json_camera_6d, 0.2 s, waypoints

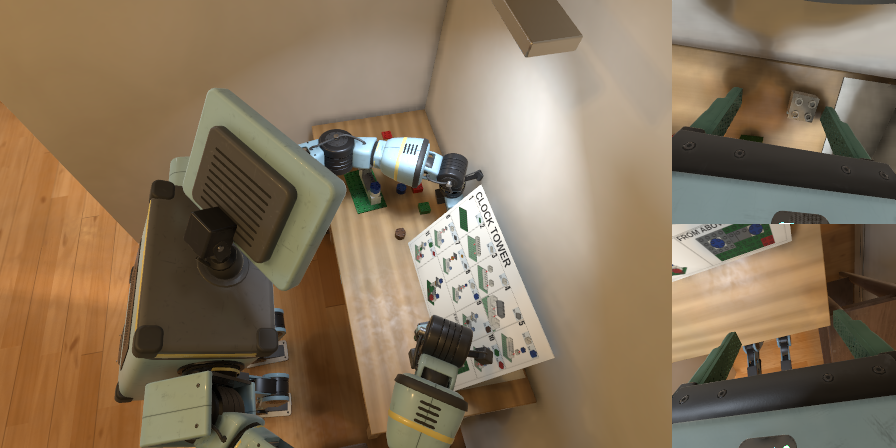R 188 297 875, 3 49 87, 13 86 -49, 110. L 349 -41 1260, 23 46 86, 9 87 -49, 94. Base. Camera 1116, -3 -50 -87
{"right": {"position": [0.188, 0.297, 0.875], "rotation": [0.991, -0.124, 0.040, 0.128, 0.861, -0.492], "gripper": 0.110}, "left": {"position": [0.349, -0.041, 1.260], "rotation": [0.969, -0.193, -0.154, 0.094, 0.866, -0.491], "gripper": 0.094}, "base": [0.000, 0.000, 0.000]}

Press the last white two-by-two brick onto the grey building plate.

{"right": {"position": [0.188, 0.297, 0.875], "rotation": [0.991, -0.124, 0.040, 0.127, 0.861, -0.492], "gripper": 0.110}, "left": {"position": [0.350, -0.035, 1.270], "rotation": [0.969, -0.194, -0.154, 0.095, 0.866, -0.492], "gripper": 0.094}, "base": [0.000, 0.000, 0.000]}
